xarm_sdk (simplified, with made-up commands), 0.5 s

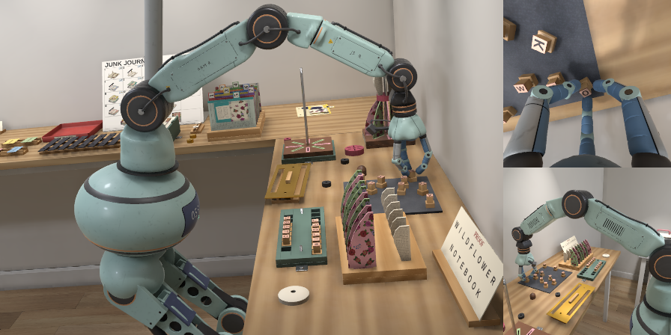R 629 43 38, 6 3 -100, 68 73 6, 22, tips 0 -20 147, 16 10 147, -16 10 147. Base. Camera 525 -1549 604, -18 93 -31, 98 16 -11
arm.set_servo_cartesian([629.4, 43.3, 38.4, 176.4, 1.7, 136.8])
arm.set_gripper_position(134)
arm.move_thumb(0.0, -19.6, 146.7)
arm.move_index(16.4, 9.6, 146.6)
arm.move_middle(-16.5, 9.8, 146.9)
base.move(0.0, 0.0, 0.0)

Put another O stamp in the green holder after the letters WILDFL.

arm.set_servo_cartesian([629.4, 43.3, 38.5, 176.4, 1.7, 136.8])
arm.set_gripper_position(0)
arm.move_thumb(0.0, -11.3, 146.2)
arm.move_index(10.4, 5.6, 146.6)
arm.move_middle(-9.5, 4.6, 145.5)
base.move(0.1, -0.1, 0.0)
